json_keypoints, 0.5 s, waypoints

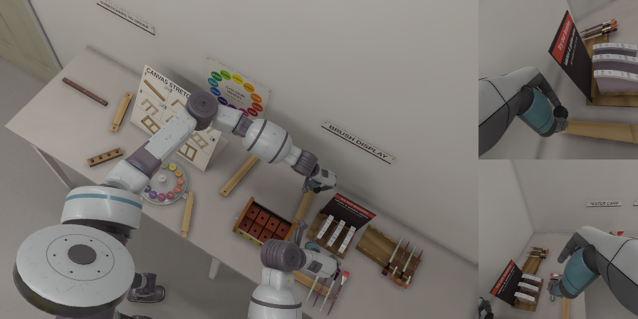R 706 134 444, 31 48 -82, 82 -57 -2, 30, tips 21 23 153, 21 93 155, 9 54 93. L 798 481 122, 0 1 -100, -100 -9 -1, 15, tips 21 -32 153, 23 -79 154, 9 -55 79. Base. Camera 321 -143 1682, 7 42 -90, 99 4 10
{"right": {"points": [668.9, 75.8, 542.6, 685.6, 148.0, 444.8, 727.1, 119.3, 443.8], "thumb": [21.2, 23.1, 153.5], "index": [21.4, 93.4, 155.0], "middle": [8.8, 54.5, 92.9]}, "left": {"points": [797.6, 480.5, 241.8, 780.9, 480.0, 121.7, 815.3, 483.0, 121.9], "thumb": [21.2, -32.0, 153.0], "index": [23.4, -78.9, 154.4], "middle": [8.9, -55.1, 78.6]}, "base": [0.0, 0.0, 0.000]}

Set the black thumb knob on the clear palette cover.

{"right": {"points": [669.0, 75.9, 542.3, 685.4, 148.1, 444.4, 727.4, 119.0, 443.4], "thumb": [21.4, 22.8, 153.5], "index": [21.3, 92.7, 154.6], "middle": [8.0, 53.8, 92.6]}, "left": {"points": [611.5, 463.1, 330.8, 602.0, 457.9, 210.9, 620.1, 467.6, 210.8], "thumb": [23.8, -52.9, 147.7], "index": [26.3, -60.3, 148.0], "middle": [8.9, -55.2, 78.6]}, "base": [0.2, 0.0, 0.000]}
